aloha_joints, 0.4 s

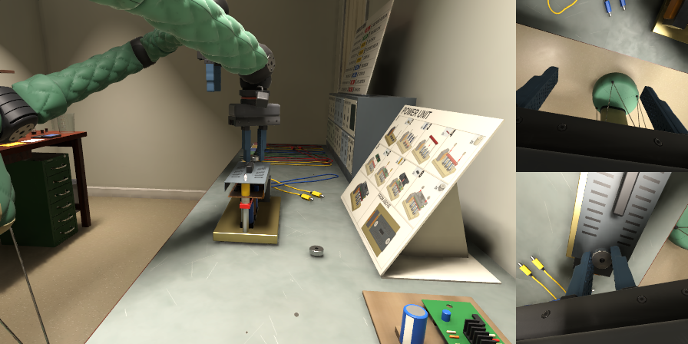R joints 121 14 -117 88 -59 75 126, 801 79 949, 0 -1 -100, -89 -45 1, 24. L joints 133 56 -110 109 116 -97 51, 672 314 1105, 0 0 -100, 0 -100 0, 110. Torso joints 473. Camera 841 -711 1107, -4 97 -24, 100 4 1
[2.314, 0.976, -1.924, 1.906, 2.031, -1.701, 0.886, 1.00, 2.106, 0.240, -2.047, 1.533, -1.026, 1.303, 2.191, 0.22, 0.473]

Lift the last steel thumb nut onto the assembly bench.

[2.315, 0.977, -1.924, 1.907, 2.031, -1.701, 0.887, 1.00, 2.025, 0.279, -1.927, 1.538, -1.129, 1.381, 1.343, 0.19, 0.474]
